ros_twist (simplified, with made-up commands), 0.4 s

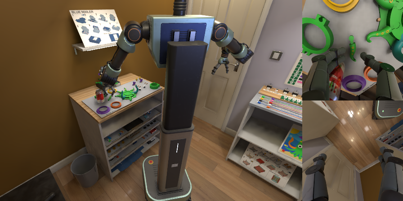R 424 -591 1078, 0 0 -100, 0 100 0, 126, tips 0 -75 146, 12 74 147, -12 74 147. L 432 461 920, 1 0 -100, -33 -94 0, 36, tips 0 28 146, 12 -25 147, -12 -25 146. Base. Camera -809 295 1625, 83 -15 -54, -17 -99 1

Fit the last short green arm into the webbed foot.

right_twist: {linear: {x: 0.000, y: 0.000, z: 0.000}, angular: {x: 0.00, y: 0.00, z: 0.00}}
right_gripper: {position: 0.126}
right_thumb: {thumb_x: 0.000, thumb_y: 0.000, thumb_z: 0.000}
right_index: {index_x: 0.000, index_y: 0.000, index_z: 0.000}
right_middle: {middle_x: 0.000, middle_y: 0.000, middle_z: 0.000}
left_twist: {linear: {x: -0.002, y: -0.002, z: -0.005}, angular: {x: -0.01, y: 0.00, z: 0.11}}
left_gripper: {position: 0.025}
left_thumb: {thumb_x: 0.000, thumb_y: -0.012, thumb_z: -0.003}
left_index: {index_x: 0.000, index_y: 0.006, index_z: -0.002}
left_middle: {middle_x: 0.000, middle_y: 0.005, middle_z: 0.001}
cmd_vel: {linear: {x: 0.000, y: 0.000}, angular: {z: 0.000}}
